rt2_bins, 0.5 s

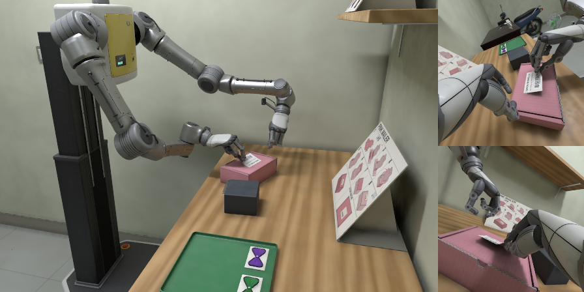R 577 40 899, 63 6 -78, 75 -31 58, 0, tips 18 45 133, 24 56 136, 6 54 134, -11 47 60. L 683 125 921, -23 -8 -97, -11 99 -5, 10, tips 17 -32 122, 18 -69 123, 7 -47 80, -11 -44 71. Base. Camera 764 -1250 1430, -20 92 -35, 98 21 -1

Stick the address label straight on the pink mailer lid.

0 130 125 135 128 128 128 255 127 128 128 128 128 128 128 129 129 128 128 128 128 128 128 128 128 128 232 128 128 128 128 128 128 128 128 128 128 128 128 128 128 128
